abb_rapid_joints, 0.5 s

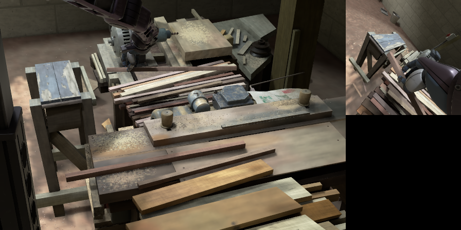R joints 42 45 -66 37 120 -32 -67, 526 -390 705, 1 -2 -100, 91 41 0, 3, tips 20 42 97, 21 62 105, 2 53 108, -10 48 104, -24 62 92. Torso joints 689. Camera -1029 -339 1506, 84 -11 -53, -12 -99 2
MoveAbsJ [41.8,45.0,-65.5,36.7,120.0,-32.1,-67.3], vmax, fine, tool0;
g_MoveTo 3.3;
Set_thumb [20.1,41.6,97.5];
Set_index [20.6,61.8,105.4];
Set_middle [2.5,53.3,107.8];
Set_ring [-10.0,48.2,103.6];
Set_little [-23.5,62.3,92.0];
Set_torso [688.8];

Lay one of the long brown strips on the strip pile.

MoveAbsJ [41.7,45.4,-65.3,37.5,119.1,-32.0,-66.3], vmax, fine, tool0;
g_MoveTo 0.0;
Set_thumb [18.3,68.6,73.8];
Set_index [18.5,41.0,98.9];
Set_middle [3.1,42.6,103.8];
Set_ring [-8.9,37.1,98.9];
Set_little [-23.4,62.2,92.0];
Set_torso [640.7];
